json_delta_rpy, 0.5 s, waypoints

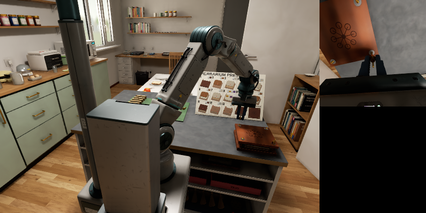R 470 -354 111, 0 0 -100, 16 99 0, 14. Base. Camera -454 -163 560, 88 24 -42, 26 -96 -1

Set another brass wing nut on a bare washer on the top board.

{"arm": {"position": {"x": -1.9, "y": -2.1, "z": -0.5}, "rotation": {"roll": 0.1, "pitch": -0.1, "yaw": -0.6}, "grip": 0.00}}
